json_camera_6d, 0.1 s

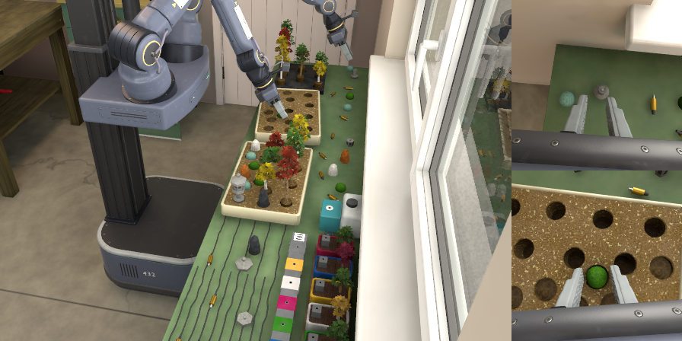R 90 -202 1696, 48 66 58, 15 59 -79, 37. L 374 -461 1997, 49 75 44, -19 59 -78, 26. Base. Camera 917, 1 -80 -60
{"right": {"position": [0.090, -0.202, 1.696], "rotation": [0.864, -0.468, -0.184, 0.150, 0.590, -0.793], "gripper": 0.037}, "left": {"position": [0.374, -0.461, 1.997], "rotation": [0.851, -0.296, -0.434, -0.195, 0.589, -0.784], "gripper": 0.026}, "base": [0.000, 0.000, 0.000]}

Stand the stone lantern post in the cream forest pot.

{"right": {"position": [0.088, -0.205, 1.694], "rotation": [0.864, -0.468, -0.184, 0.150, 0.590, -0.793], "gripper": 0.042}, "left": {"position": [0.375, -0.458, 1.998], "rotation": [0.848, -0.287, -0.445, -0.212, 0.586, -0.782], "gripper": 0.026}, "base": [0.000, 0.000, 0.000]}
